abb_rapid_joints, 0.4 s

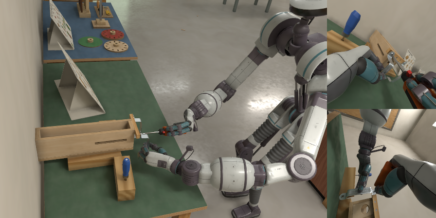R joints 44 9 -43 98 -7 -8 -31, 765 192 969, 97 19 -16, -8 86 51, 36, tips 26 30 154, 30 87 155, 5 86 154. L joints 58 43 -45 73 140 -28 -11, 855 213 899, 11 -96 -25, -99 -11 -5, 2, tips 22 -47 153, 29 -69 155, 6 -69 154. Torso joints 490. Base. Camera 1146 1197 1888, -26 -76 -60, -97 23 13
T_ROB_R: MoveAbsJ [43.7,9.1,-43.4,98.0,-7.1,-8.2,-30.7], vmax, fine, tool0;
T_ROB_R: g_MoveTo 35.7;
T_ROB_R: Set_thumb [25.8,30.2,153.5];
T_ROB_R: Set_index [30.1,87.0,154.8];
T_ROB_R: Set_middle [4.9,85.6,153.8];
T_ROB_L: MoveAbsJ [58.0,43.1,-45.3,72.9,139.7,-27.9,-10.6], vmax, fine, tool0;
T_ROB_L: g_MoveTo 1.6;
T_ROB_L: Set_thumb [21.7,-47.0,153.0];
T_ROB_L: Set_index [29.1,-69.0,154.9];
T_ROB_L: Set_middle [5.8,-68.9,154.1];
Set_torso [489.9];
Set_base [0.0,0.0,0.0];

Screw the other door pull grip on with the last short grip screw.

T_ROB_R: MoveAbsJ [44.2,9.0,-43.3,97.3,-6.8,-8.1,-30.5], vmax, fine, tool0;
T_ROB_R: g_MoveTo 20.3;
T_ROB_R: Set_thumb [26.9,58.2,145.6];
T_ROB_R: Set_index [29.6,69.3,150.3];
T_ROB_R: Set_middle [5.6,79.9,152.6];
T_ROB_L: MoveAbsJ [57.9,43.0,-45.2,72.6,139.8,-28.1,-10.8], vmax, fine, tool0;
T_ROB_L: g_MoveTo 0.0;
T_ROB_L: Set_thumb [22.9,-69.0,144.8];
T_ROB_L: Set_index [29.3,-53.0,148.7];
T_ROB_L: Set_middle [6.5,-61.7,150.9];
Set_base [-0.1,0.0,0.0];
